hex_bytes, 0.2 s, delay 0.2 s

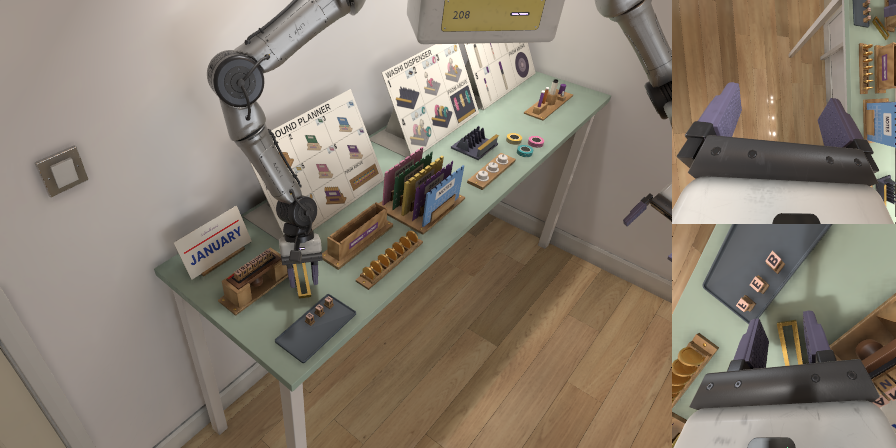R -76 954 896, 8 91 -41, -99 1 -17, 44. L 630 726 798, -66 68 -32, -58 -19 79, 94. Camera 1024, 0 66 75, 100 0 0

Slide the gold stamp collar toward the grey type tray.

7FE800814800800800885800800800800800800000
